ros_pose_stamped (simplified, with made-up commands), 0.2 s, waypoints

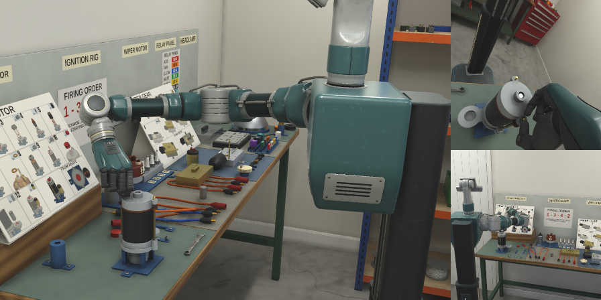R 544 -149 176, 0 -1 -100, -68 73 0, 2, tips 18 34 107, 19 58 108, 6 43 74, -10 40 66, -21 40 59. Base. Camera 158 1017 656, 11 -95 -28, -99 -13 4
pose: {position: {x: 0.5443, y: -0.1491, z: 0.1760}, orientation: {x: 0.367, y: -0.930, z: 0.003, w: 0.002}}
gripper: {position: 0.0019}
thumb: {thumb_x: 0.0175, thumb_y: 0.0340, thumb_z: 0.1070}
index: {index_x: 0.0187, index_y: 0.0585, index_z: 0.1082}
middle: {middle_x: 0.0059, middle_y: 0.0433, middle_z: 0.0742}
ring: {ring_x: -0.0096, ring_y: 0.0404, ring_z: 0.0660}
little: {little_x: -0.0209, little_y: 0.0396, little_z: 0.0593}
base: {forward: 0.0000, left: 0.0000, turn_left: 0.000}

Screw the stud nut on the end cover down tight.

pose: {position: {x: 0.5439, y: -0.1485, z: 0.1758}, orientation: {x: 0.367, y: -0.930, z: 0.003, w: 0.002}}
gripper: {position: 0.0016}
thumb: {thumb_x: 0.0176, thumb_y: 0.0318, thumb_z: 0.1069}
index: {index_x: 0.0187, index_y: 0.0535, index_z: 0.1082}
middle: {middle_x: 0.0059, middle_y: 0.0434, middle_z: 0.0745}
ring: {ring_x: -0.0096, ring_y: 0.0405, ring_z: 0.0656}
little: {little_x: -0.0214, little_y: 0.0396, little_z: 0.0587}
